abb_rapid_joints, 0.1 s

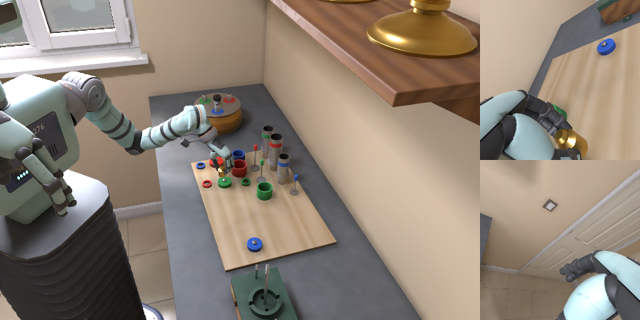R joints 124 67 -70 69 135 -121 73, 496 -262 632, 0 0 -100, 100 0 0, 81, tips 13 -10 103, 18 89 104, 3 90 105. L joints 1 26 22 121 68 -109 33, 385 405 121, 0 0 -100, -100 -2 0, 16, tips 13 -23 104, 20 -53 105, 6 -51 105. Torso joints 353. Base. Camera 841 -446 920, -33 71 -62, 91 42 0
T_ROB_R: MoveAbsJ [123.8,67.0,-70.4,69.5,135.0,-121.0,72.7], vmax, fine, tool0;
T_ROB_R: g_MoveTo 80.6;
T_ROB_R: Set_thumb [12.6,-10.3,103.3];
T_ROB_R: Set_index [17.8,89.0,104.3];
T_ROB_R: Set_middle [3.4,89.6,105.3];
T_ROB_L: MoveAbsJ [1.0,26.4,22.2,121.2,68.0,-108.7,32.8], vmax, fine, tool0;
T_ROB_L: g_MoveTo 16.1;
T_ROB_L: Set_thumb [13.1,-23.5,104.2];
T_ROB_L: Set_index [19.7,-53.4,105.0];
T_ROB_L: Set_middle [5.6,-51.0,104.9];
Set_torso [353.1];
Set_base [0.0,0.0,0.0];

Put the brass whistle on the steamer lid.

T_ROB_R: MoveAbsJ [123.7,67.1,-70.4,69.6,134.8,-120.9,72.6], vmax, fine, tool0;
T_ROB_L: MoveAbsJ [-3.2,27.9,29.4,122.5,72.1,-109.7,32.2], vmax, fine, tool0;
T_ROB_L: g_MoveTo 1.4;
T_ROB_L: Set_thumb [13.9,-32.2,101.5];
T_ROB_L: Set_index [18.8,-47.9,103.5];
T_ROB_L: Set_middle [5.4,-46.7,103.1];
Set_torso [353.9];
Set_base [0.0,-0.1,0.0];
